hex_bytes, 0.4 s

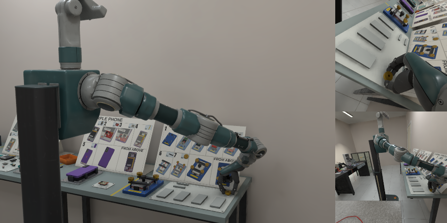R 257 544 1376, 0 100 -1, -91 1 42, 20, tips 15 28 125, 24 65 125, 6 62 125, -10 40 65, -21 39 59. Base. Camera 561, 0 14 99, 100 0 0

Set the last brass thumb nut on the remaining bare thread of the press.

7FC80078E7FE8027F1F5380B83E7EB7FB7D37F78007E27F08037FE7C48097FD7D9800800800
